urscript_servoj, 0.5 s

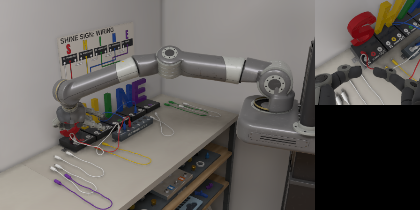R joints -2 81 60 45 113 -100 45, 848 132 137, 32 -50 -80, -83 -55 2, 23, tips 0 -24 157, 30 125 157, 0 22 160, -30 125 157. Torso joints 873. Base. Camera 57 1248 804, 31 -86 -40, -94 -34 -1
servoj([-0.0294, 1.4174, 1.0403, 0.7871, 1.9717, -1.7536, 0.7779])
rq_move(217)
set_thumb([0.000, -0.024, 0.157])
set_index([0.030, 0.125, 0.157])
set_middle([0.000, 0.022, 0.160])
set_ring([-0.030, 0.125, 0.157])
set_torso([0.873])
set_base([0.000, 0.000, 0.0000])

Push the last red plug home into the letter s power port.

servoj([-0.0272, 1.4922, 1.0137, 0.7109, 1.9037, -1.6492, 0.6966])
rq_move(216)
set_thumb([0.000, -0.023, 0.158])
set_base([0.000, 0.000, -0.0001])
